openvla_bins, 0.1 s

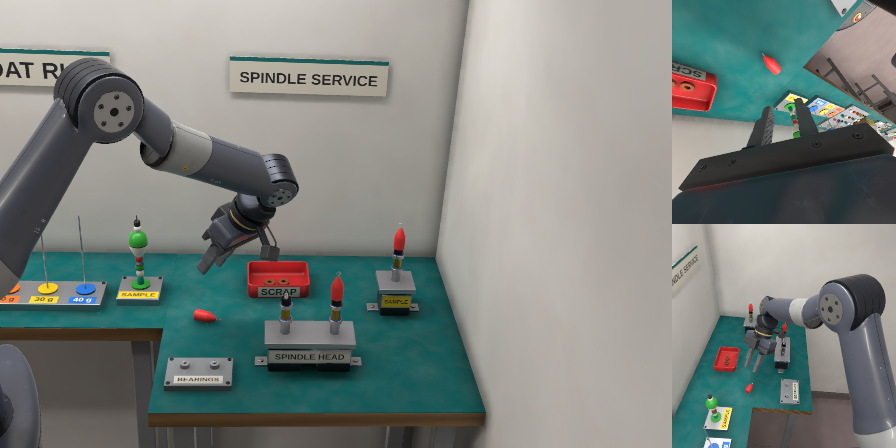R -220 68 1508, -53 62 58, -53 29 -80, 32. Base. Camera 921, 6 -88 -48

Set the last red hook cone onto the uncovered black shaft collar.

124 139 135 134 115 126 74 128 128 128
